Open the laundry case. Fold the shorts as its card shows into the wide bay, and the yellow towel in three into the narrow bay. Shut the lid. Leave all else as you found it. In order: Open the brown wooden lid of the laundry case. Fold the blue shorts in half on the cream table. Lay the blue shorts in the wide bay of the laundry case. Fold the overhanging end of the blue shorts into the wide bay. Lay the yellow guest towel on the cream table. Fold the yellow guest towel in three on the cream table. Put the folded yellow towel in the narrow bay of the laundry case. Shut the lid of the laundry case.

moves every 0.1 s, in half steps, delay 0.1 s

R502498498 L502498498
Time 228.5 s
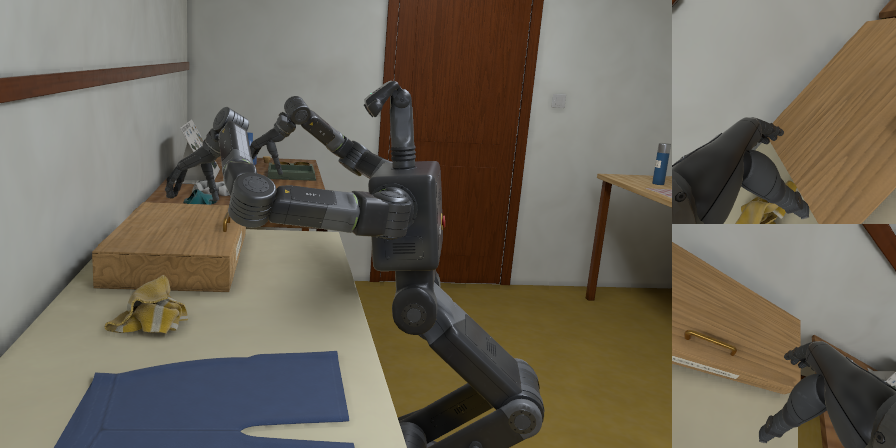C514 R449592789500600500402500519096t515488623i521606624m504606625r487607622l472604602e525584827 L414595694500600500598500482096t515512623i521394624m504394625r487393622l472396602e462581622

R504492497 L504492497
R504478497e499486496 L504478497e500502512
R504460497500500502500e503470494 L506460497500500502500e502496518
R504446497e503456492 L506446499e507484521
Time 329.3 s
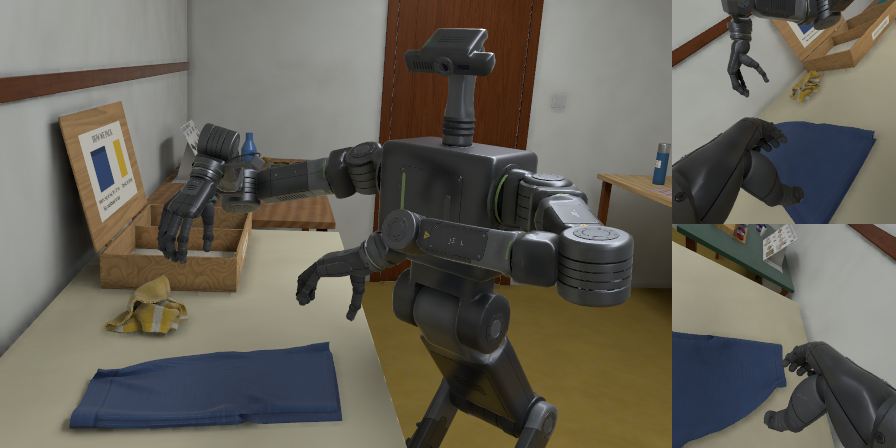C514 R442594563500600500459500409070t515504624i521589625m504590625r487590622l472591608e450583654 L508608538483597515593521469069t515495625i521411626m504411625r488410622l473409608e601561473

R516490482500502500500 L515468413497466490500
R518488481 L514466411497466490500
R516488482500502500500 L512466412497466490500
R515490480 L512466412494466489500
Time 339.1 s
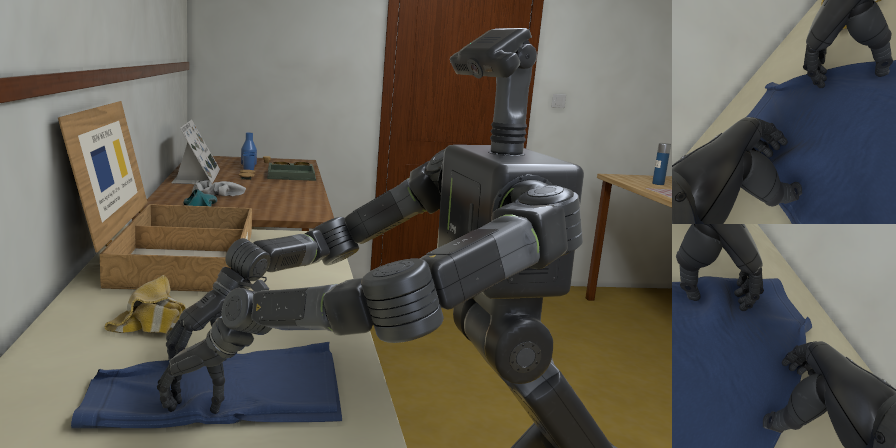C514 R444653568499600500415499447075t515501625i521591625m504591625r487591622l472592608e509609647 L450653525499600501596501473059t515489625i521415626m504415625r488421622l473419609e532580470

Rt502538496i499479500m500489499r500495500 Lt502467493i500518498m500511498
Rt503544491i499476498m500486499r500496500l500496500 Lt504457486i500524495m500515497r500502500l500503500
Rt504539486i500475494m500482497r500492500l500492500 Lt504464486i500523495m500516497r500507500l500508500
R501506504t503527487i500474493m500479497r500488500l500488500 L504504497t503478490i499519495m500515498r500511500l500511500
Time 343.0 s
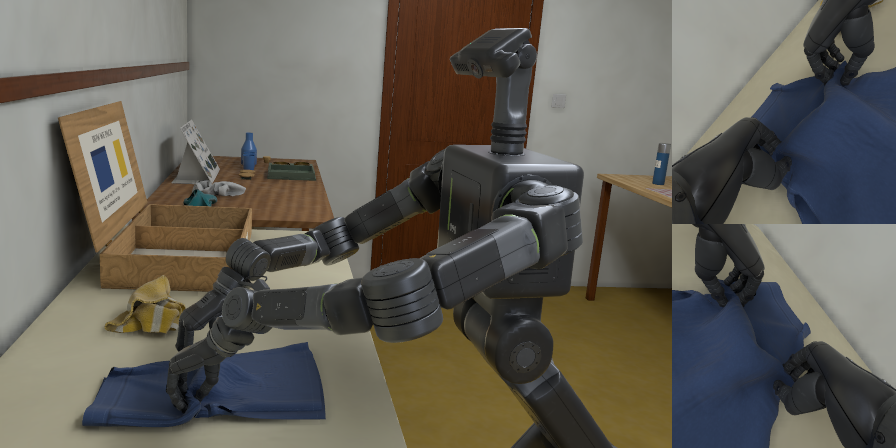C514 R444652568499600499416499446000t521545620i521563627m503558625r488552622l472554610e509608647 L450652525499600501596501472000t517452620i515436626m503440626r487447622l473445609e532579470

R501478506i499471487m501487494l500499500 L503478494498498498500i504528489
R501474506r500499500 L503474494
R501472506t500528484i499471488 L501472496
R501472504 L502472498t501472483m502514494l500501500
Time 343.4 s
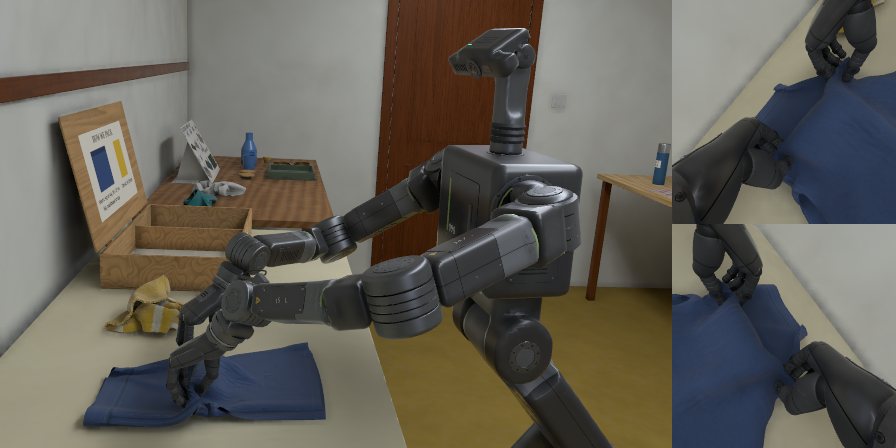C514 R444648568500600500415500447000t521545620i520563626m503557625r488552622l472553610e508607647 L451648524500600500596500473000t521453620i522436627m503443626r487447622l473445609e532577469

R501472504i499470488 L502472498r500501500
R501474504t500529483i498470487m502487494r500499500l500499500 L502474498i497529488
R501474504r500498500 L502474498
R501474504i498469487m502486494 L502474498
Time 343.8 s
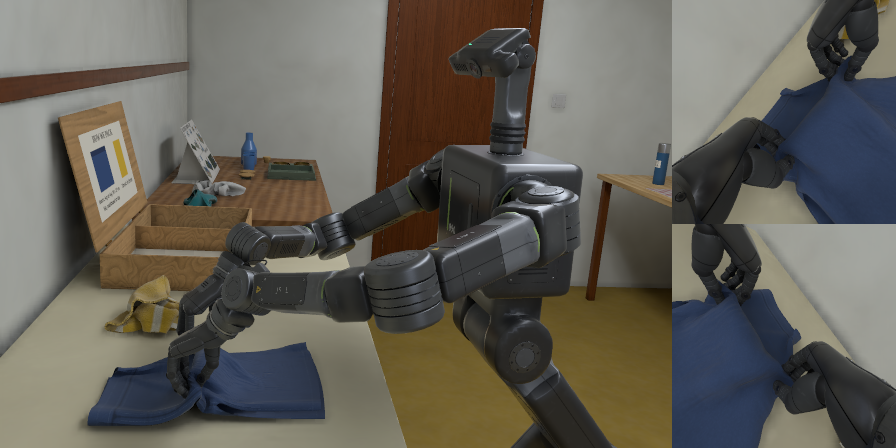C514 R444643568500600500415500447000t522545621i522562627m502557626r488551622l472552610e507605648 L450643524500600500596500473000t521453620i521436627m505443626r487448622l473446609e533575468

R501474504502502500500t499530482l501499500 L502474498
R501474504 L502474498r500501500
R501474504t500531481i498468486m502486493r500499500l500498500 L501474496
R501478504 L501478496
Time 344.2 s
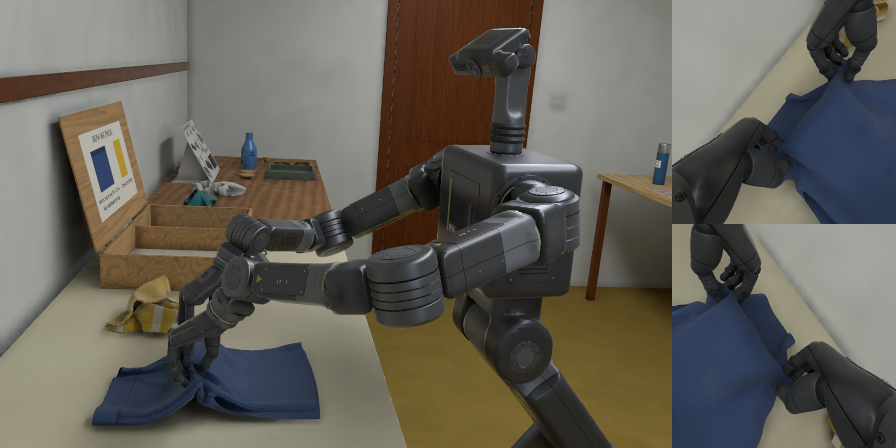C514 R444638569500600500415500447000t521544621i520562627m502556626r488549622l473551610e505604648 L450638524500600500596500473000t521453620i520436627m505443626r487449622l473446609e533573467

Rt500532481 Lt500471482
Rr500499499
Ll500501500
hold
R501492504 L502494498
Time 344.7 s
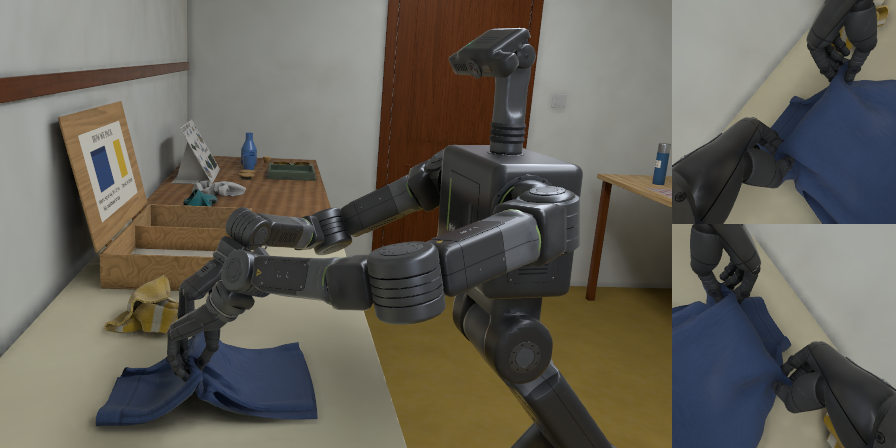C514 R444637569500600501415500447000t522544621i522562628m501554625r488548621l472550610e505603648 L450636524500600500596500473000t521453620i519436627m505443626r487449622l473447609e533572467

R501468504 L502470498498498500500e498480498
R500442502 L502442498e497466496
R500426502 L502426500e501462494
R502424502 L502424500m500514493e501464496
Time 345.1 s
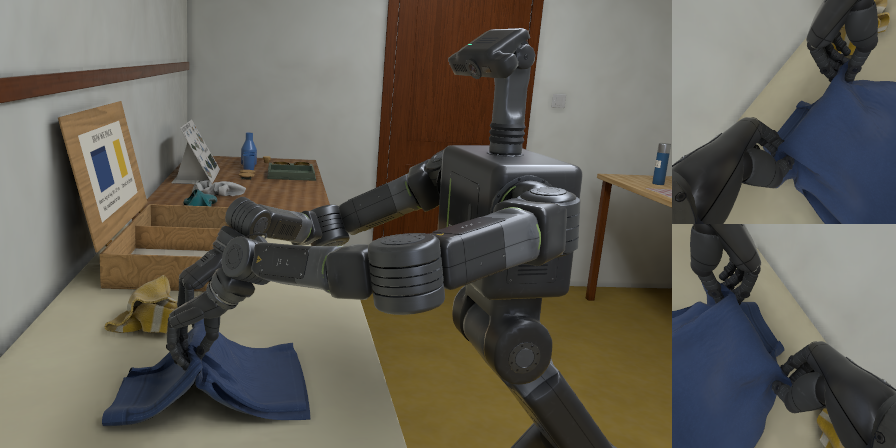C514 R444627569500600501415500447000t522544621i522562628m501554625r488548621l472550610e503599647 L450627524500600500596500473000t521453620i519436627m505443626r487449622l473447609e533567466

R502424500500498500500 L502424500e500464498
R502426500 L500424500e502466498
R502424500 L502424502500500502500e502466498
R502424500498500502500 L504424501
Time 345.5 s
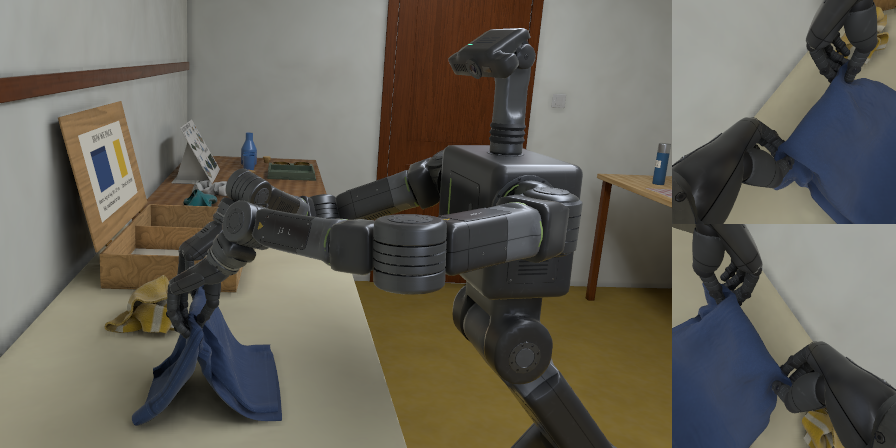C514 R444613568500600500415500447000t522544621i522562628m501554625r488548621l472550610e499593646 L450612524499600500596501473000t521453620i519436627m505443626r487449622l473447609e533560465

R504424501499498504500 L506426501500498502500
R502422502497498504500 L506424503501498504500
R504426501497498504500 L506426503501498504500
R504426501 L506426501501498504500
